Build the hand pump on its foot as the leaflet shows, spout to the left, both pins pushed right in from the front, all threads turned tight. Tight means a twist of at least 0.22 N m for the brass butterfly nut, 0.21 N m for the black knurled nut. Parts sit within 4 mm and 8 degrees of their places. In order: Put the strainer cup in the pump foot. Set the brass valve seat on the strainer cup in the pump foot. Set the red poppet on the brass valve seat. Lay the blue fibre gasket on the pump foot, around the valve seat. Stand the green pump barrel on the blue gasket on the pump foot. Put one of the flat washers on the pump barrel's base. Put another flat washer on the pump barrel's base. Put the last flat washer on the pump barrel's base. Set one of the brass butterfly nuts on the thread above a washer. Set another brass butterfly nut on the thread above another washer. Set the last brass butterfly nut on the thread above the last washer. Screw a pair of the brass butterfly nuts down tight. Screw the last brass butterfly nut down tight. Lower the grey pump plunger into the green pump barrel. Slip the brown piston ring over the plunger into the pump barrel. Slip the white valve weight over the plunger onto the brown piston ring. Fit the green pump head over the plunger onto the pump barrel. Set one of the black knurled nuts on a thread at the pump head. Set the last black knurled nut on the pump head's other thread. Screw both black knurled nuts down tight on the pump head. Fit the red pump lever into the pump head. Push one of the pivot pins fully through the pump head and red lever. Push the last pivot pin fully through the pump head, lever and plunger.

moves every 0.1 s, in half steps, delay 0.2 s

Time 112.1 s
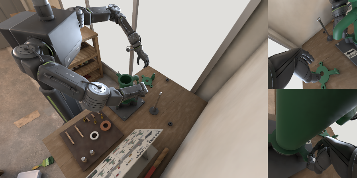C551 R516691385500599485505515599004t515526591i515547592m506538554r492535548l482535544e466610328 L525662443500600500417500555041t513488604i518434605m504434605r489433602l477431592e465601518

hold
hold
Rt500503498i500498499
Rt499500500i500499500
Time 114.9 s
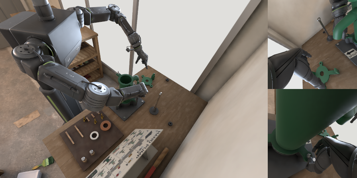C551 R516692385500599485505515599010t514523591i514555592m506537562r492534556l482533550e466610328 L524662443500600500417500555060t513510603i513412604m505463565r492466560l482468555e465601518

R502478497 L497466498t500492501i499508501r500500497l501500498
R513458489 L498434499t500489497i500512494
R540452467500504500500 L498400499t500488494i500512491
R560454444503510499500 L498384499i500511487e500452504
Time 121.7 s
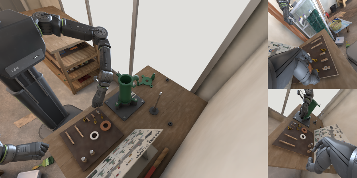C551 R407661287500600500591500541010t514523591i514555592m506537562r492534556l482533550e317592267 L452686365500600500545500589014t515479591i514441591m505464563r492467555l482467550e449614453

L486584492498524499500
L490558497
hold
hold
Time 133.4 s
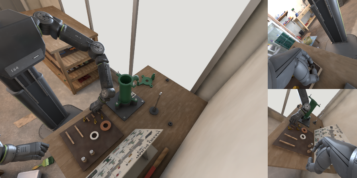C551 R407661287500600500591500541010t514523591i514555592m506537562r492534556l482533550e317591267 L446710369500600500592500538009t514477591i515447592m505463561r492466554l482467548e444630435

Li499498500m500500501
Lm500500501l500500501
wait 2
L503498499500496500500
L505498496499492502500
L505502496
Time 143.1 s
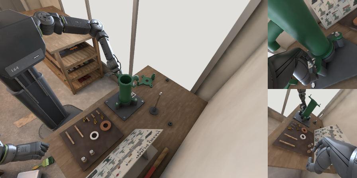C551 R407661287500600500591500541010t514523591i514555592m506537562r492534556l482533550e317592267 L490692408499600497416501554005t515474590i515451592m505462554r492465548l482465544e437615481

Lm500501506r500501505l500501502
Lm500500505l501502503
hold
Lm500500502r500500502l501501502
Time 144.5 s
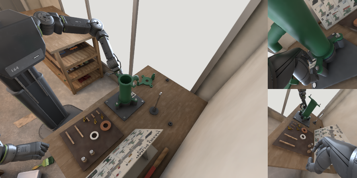C551 R407661287500600500591500541010t514523591i514555592m506537562r492534556l482533550e317592267 L490690408499600497416501554009t515476590i514445592m505464562r492466555l482467550e436615482

hold
Lt500502504i500496505m500500504
Lt500511511i498486512m499496518
Lt500523514i502474513m498477536
Lt499528510i505472508m499456539
Lt499524503i506481501m500455525
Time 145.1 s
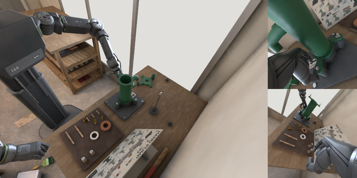C551 R407661287500600500591500541010t514523591i514555592m506537562r492534556l482533550e317592267 L490690408499600497416501554014t515479594i514440597m505464567r492466555l482467550e436614482

Lt498514499i505491499m502465508
Lm502483500
hold
Lt500499500i500502501m500500499
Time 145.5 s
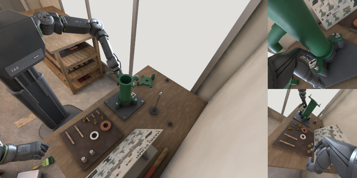C551 R407661287500600500591500541010t514523591i514555592m506537562r492534556l482533550e317592267 L490690408499600497416501554080t514508604i519412605m504418606r492466555l482467550e436614482

L485482505498498499500t500494501i500508501m500507500
L464456514498496499500t500489501i500512501m500512500
L439432525500494500500t500485501i500512500m500513500
L419416532500492500500t500488500i500510499m500512500
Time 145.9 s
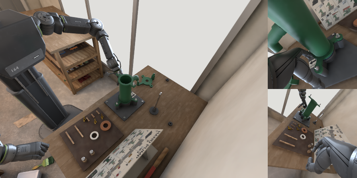C551 R407661287500600500591500541010t514523591i514555592m506537562r492534556l482533550e317592267 L490689408499600496416501554081t513508604i520414605m505413605r492466555l482467550e436614482

L401424531502490501500t500489500i500511500m500512500
L386442526502490501500t500488500i500512500m500512500
L395456495502488501500t500488500i500512500m500512500
L421456450502484501500t500488499i500505500m500504499r500500499
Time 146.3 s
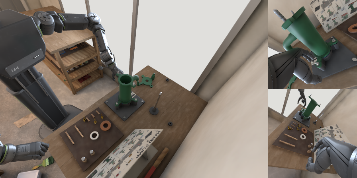C551 R407661287500600500591500541010t514523591i514555592m506537562r492534556l482533550e317592267 L481679412499600496414501551055t513494605i520427605m505427605r492466555l482467550e430608492

L453450409502480501500t500501500m500501500r500500501e554530439
L478444386502476501500t500499500i500502500m500502500r500500501e576538408
L490446377502476501500t501489498i499507499m500507499r500500499e584536382
L494450374500478500500t502473492i499514497m499514496r500500497l501500498e590502365
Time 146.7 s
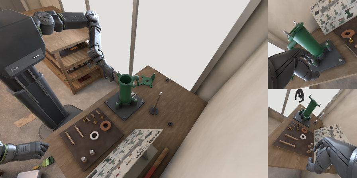C551 R407661287500600500591500541010t514523591i514555592m506537562r492534556l482533550e318592267 L464669408500600497409501542030t513481604i520438605m505438605r492466555l482467550e430608492

L493466371500478500500t500496499i500502500m500502500r500500499l501500500e596446345
L492488373501478498500t499509502i501496501m500496502r500500501l500500501e589412330
L491520379504476498500e570414323
L490554393504478498500m500496501e543442326
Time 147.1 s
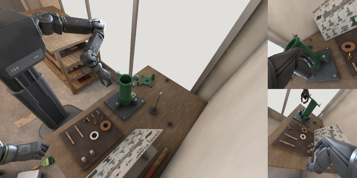C551 R407661287500600500591500541010t514523591i514555592m506537562r492534556l482533550e317592267 L463662386499600497405500530005t514465601i519448604m505448603r492466554l482467549e445609471

L486582409503482499500e520476341
L485604427500486500500t500501500e504498357
L482614439500488500500e491534379
L484618444498490499500e481562397
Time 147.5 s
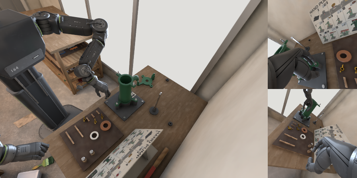C551 R407661286500600500591500541010t514523591i514555592m506537562r492534556l482533550e317591267 L461669367500600499401500517027t512481605i520441605m505440605r492466555l482467550e454598441

L485616454498492499500e475576419
L487608467498494499500
L490584481
L494550494
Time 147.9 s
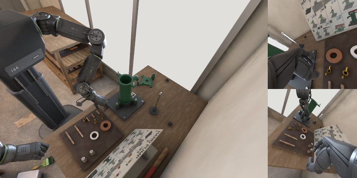C551 R407661287500600500591500541010t514523591i514555592m506537562r492534556l482533550e317591267 L459688357500600500401500511028t512481605i520441605m505440605r492466555l482467550e451605423

hold
L498504503
hold
hold
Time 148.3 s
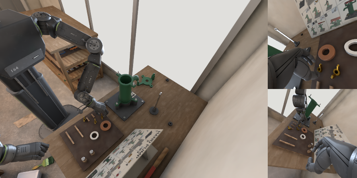C551 R407661286500600500591500541010t514523591i514555592m506537562r492534556l482533550e317591267 L458699354500600500400500509028t512481605i520441605m505440605r492466555l482467550e449613418

L497514501
L496530502502502501500
L496538502
L498536503
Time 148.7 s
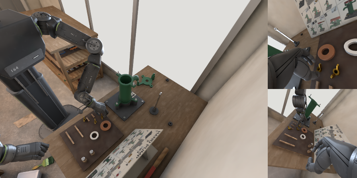C551 R407661287500600500591500541010t514523591i514555592m506537562r492534556l482533550e317591267 L458700354500600499400500509028t512481605i520441605m505440605r492466555l482467550e448613418

L499524502
hold
hold
hold
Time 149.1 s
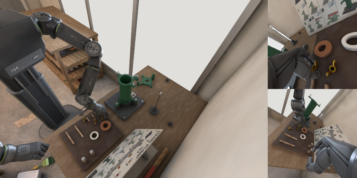C551 R407661287500600500591500541010t514523591i514555592m506537562r492534556l482533550e317591267 L458706354500600500400500510028t512481605i520441605m505440605r492466555l482467550e447618417

hold
hold
L500498504
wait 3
L501500503t500497500i500503500m500503500
Lt500494500i500505500m500505500
Li500505500m500505500
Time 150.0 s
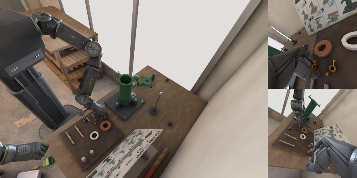C551 R407661287500600500591500541010t514523591i514555592m506537562r492534556l482533550e317591267 L458706354500600500401500510028t512481605i520441605m505440605r492466555l482467550e447618417

Lt500494500i500506500m500505500
Lt500495500i500506500m500505500
Lt500494500i500506500m500505500
Lt500494500i500506500m500505500
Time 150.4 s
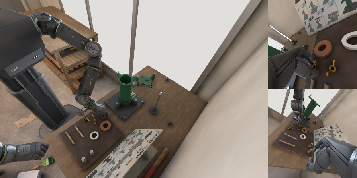C551 R407661287500600500591500541010t514523591i514555592m506537562r492534556l482533550e317591267 L458706354500600500401500510017t512476605i520447606m505446605r492466555l482467550e447618417

Lt500493500i500506500m500505500
Lt500497499i499501500m500505500
Li499500499
Lt501488497i498506498m500503498l501500499
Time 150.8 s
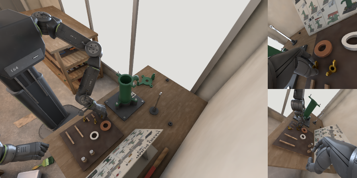C551 R407661287500600500591500541010t514523591i514555592m506537562r492534556l482533550e317591267 L458706354500600500401500510009t512474606i521452606m505451606r492466555l482467550e447618417

Lt502481494i498509497m500504497r500500498l501500498
Lt502477492i498511496m500506496
Li498511496m500507496r500500497l501500498
Lt502480493m499508496l500500498
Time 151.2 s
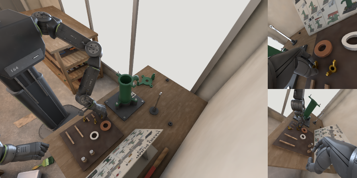C551 R407661287500600500591500541010t514523591i514555592m506537562r492534556l482533550e317591267 L458706354500600500401500510008t512472605i520452606m505452605r492466555l482467549e447618417

Lr500500498
Lt503480493r500500498l500500498
hold
Lt504480493r500500498l500499498
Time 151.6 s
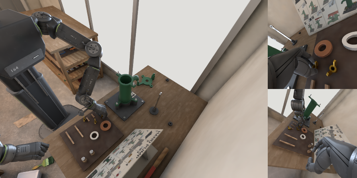C551 R407661287500600500591500541010t514523591i514555592m506537562r492534556l482533550e317591267 L458706354500600500400500510007t511472605i521453606m505452605r492467552l482467547e447618417

L500488504e504488500
L500468507i497511496r500500498l500499498e510474506
L509452528500498500500e519462527
L519450564500496500500e526458559
L530454596500494500500t504481493r500499499l500499499e527456585
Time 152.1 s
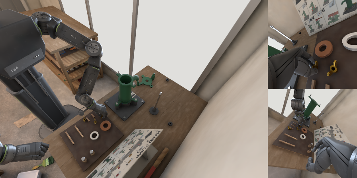C551 R407661287500600500591500541010t514523591i514555592m506537562r492534556l482533550e317592267 L458704354500600500401500510006t511471605i521452606m505452605r492467550l482466545e447616418

L537458616500492500500e523458604
L540460622500492500500e517454611
L542460623500492500500e509452616
L542460623500492500500i497512495r500499499e500454616
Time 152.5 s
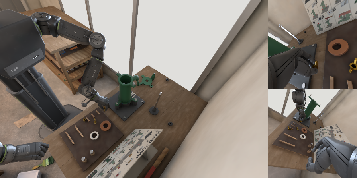C551 R407661287500600500591500541010t514523591i514555592m506537562r492534556l482533550e317591267 L462697367500600500400500507006t512471605i521452606m504452605r492466548l482465543e452609430

L541460625500492500500e490458617
L541460625500492500500
L541460625500490500500e468476624
L541460625502490501500e454492628
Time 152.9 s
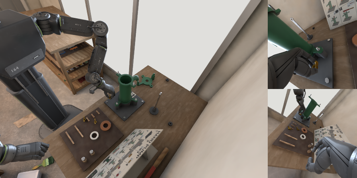C551 R407661287500600500591500541010t514523591i514555592m506537562r492534556l482533550e317592267 L470690388500600499400500503006t512471605i520452606m504452605r492465548l482465543e453601450

L544460624502490501500r499499499e444498625
L552468594500492500500e457494586
L567480536500494500500
L566504485
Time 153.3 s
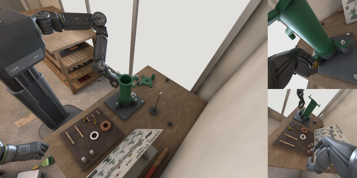C551 R407661287500600500591500541010t514523591i514555592m506537562r492534556l482533550e317591267 L476684406500600500400500498006t512471605i520452606m504452605r492465547l482465543e446598472

L552530461
L530540464501498498500
L512530479
hold
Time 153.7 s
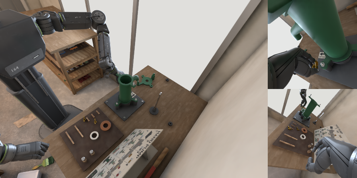C551 R407661287500600500591500541010t514523591i514555592m506537562r492534556l482533550e317592267 L486682412499600500400499495006t512471605i520452606m504452605r491464547l482465543e446599472

hold
hold
hold
hold
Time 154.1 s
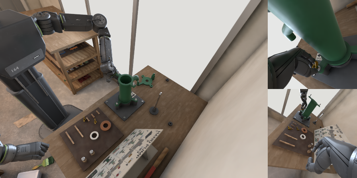C551 R407661287500600500591500541010t514523591i514555592m506537562r492534556l482533550e317592267 L489687408500600500400500494006t512471605i520452606m504452605r491464547l482465543e447601468

hold
L498496499496500495500
L498496499493500492500
L498496499
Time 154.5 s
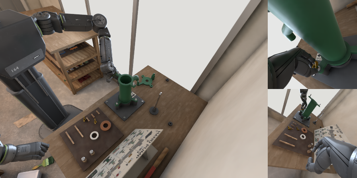C551 R407661287500600500591500541010t514523591i514555592m506537562r492534556l482533550e317592267 L489687408500600500400500494006t512471605i520452606m504452605r491464547l482465543e447601468

L500498500
L500504500
L499510502
L499512502
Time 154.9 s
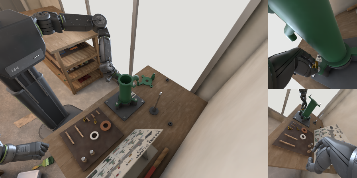C551 R407661287500600500591500541010t514523591i514555592m506537562r492534556l482533550e317592267 L489686408504600497400503494006t512471605i520452606m504452605r491464547l482465543e447602469

L499514502
hold
hold
hold
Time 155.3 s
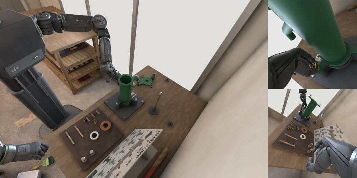C551 R407661287500600500591500541010t514523591i514555592m506537562r492534556l482533550e317592267 L490688408504600497400503494006t512471605i520452606m504452605r491464547l482465543e447603468

L497498501
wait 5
L497498498
hold
hold
Lt503486495i498510496m500506497
Lt501495499i499503499m500502499
